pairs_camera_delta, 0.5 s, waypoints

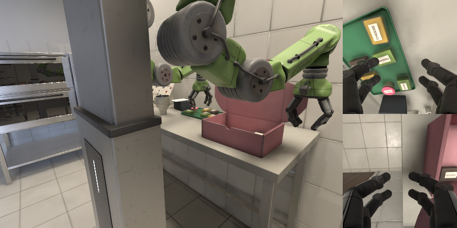R 449 31 581, 6 96 28, -64 -18 75, 32, tips 18 -24 146, 18 24 146, -18 24 147, -18 -24 146. L 171 -60 1048, 3 89 46, -94 18 -29, 76, tips 18 46 146, 18 -46 147, -18 -46 147, -18 46 147. Base. Camera 315, -4 -97 -26

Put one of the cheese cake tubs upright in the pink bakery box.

R: position x=+0 y=+0 z=+0 rotation rx=+0.0 ry=+0.0 rz=+0.1 thumb thumb_x=+0 thumb_y=+0 thumb_z=+0 index index_x=+0 index_y=+0 index_z=+0 middle middle_x=+0 middle_y=+0 middle_z=+0 ring ring_x=+0 ring_y=+0 ring_z=+0 | L: position x=+68 y=-10 z=+140 rotation rx=-0.7 ry=-22.6 rz=-6.6 grip=+1 thumb thumb_x=+0 thumb_y=+0 thumb_z=+0 index index_x=+0 index_y=+0 index_z=+0 middle middle_x=+0 middle_y=+0 middle_z=+0 ring ring_x=+0 ring_y=+0 ring_z=+0 | base forward=+0 left=+0 turn_left=+0.0
